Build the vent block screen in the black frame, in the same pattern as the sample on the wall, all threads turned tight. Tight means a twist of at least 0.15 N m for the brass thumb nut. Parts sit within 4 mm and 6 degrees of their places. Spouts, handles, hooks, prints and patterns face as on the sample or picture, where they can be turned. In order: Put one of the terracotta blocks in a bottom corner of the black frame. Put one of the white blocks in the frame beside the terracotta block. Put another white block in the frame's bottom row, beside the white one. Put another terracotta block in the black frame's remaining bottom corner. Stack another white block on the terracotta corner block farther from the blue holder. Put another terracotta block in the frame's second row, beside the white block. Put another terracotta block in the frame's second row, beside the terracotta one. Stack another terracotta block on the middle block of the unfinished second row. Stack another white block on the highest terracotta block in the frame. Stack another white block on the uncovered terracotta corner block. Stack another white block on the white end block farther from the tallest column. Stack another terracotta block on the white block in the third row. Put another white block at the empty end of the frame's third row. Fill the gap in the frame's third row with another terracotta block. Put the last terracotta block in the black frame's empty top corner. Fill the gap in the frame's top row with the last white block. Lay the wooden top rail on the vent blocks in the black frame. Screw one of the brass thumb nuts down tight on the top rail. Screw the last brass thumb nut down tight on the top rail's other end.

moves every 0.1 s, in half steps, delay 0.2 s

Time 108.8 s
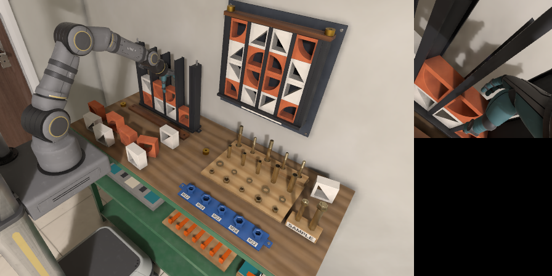C539 R460658526506600505567493574065t513500604i518578605m503579605e399575446

R411520438
R398528448498500498500
R391534453
R384538459498498498500
R378540462499498496500
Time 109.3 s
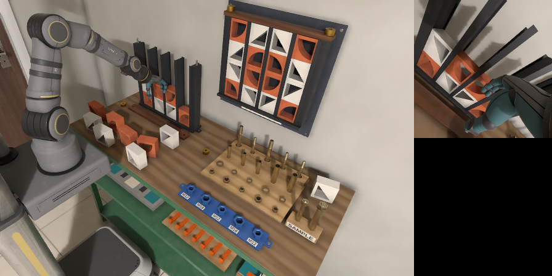C539 R443661513507600505567492574063t512501604i517577605m503577605e385569440

R373540467
R368540473501498494500
R369538481
R370538489501498496500
R385534497
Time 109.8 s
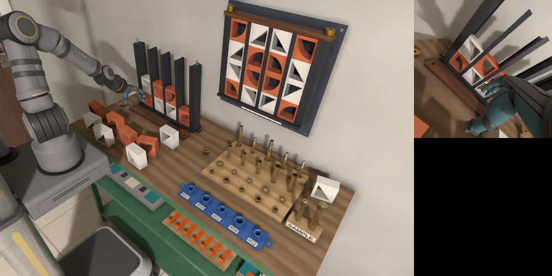C539 R418670506509600504566491575063t513501604i517577605m503577605e360572439

R407530502
R437522504
hold
R486506502500500500500
hold
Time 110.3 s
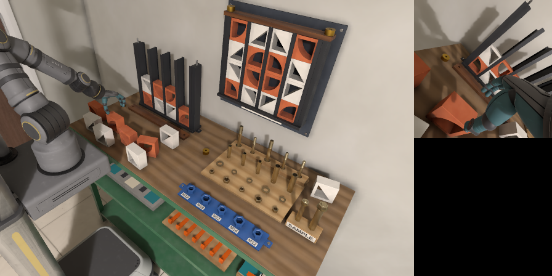C539 R398676506510599505565490575063t513501604i517577605m503577605e345579435

hold
hold
R504518501t500504500i500496500m500496500
R504542503t500505500i500494500m500495500
R506566503t500505500m500495500
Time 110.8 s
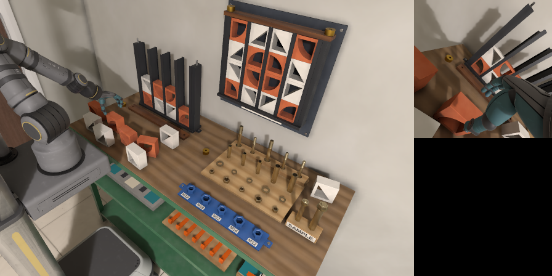C539 R397676506511599505565489575063t513502604i517577605m503577605e344580435

R504578501t500505500i500495500m500495500
R504574499500500500500t500505500i500495500m500495500
R502562498t500505500i500495500m500495500
R502540498t500505500i500495500m500495500
Rt500504500i500495500m500495500
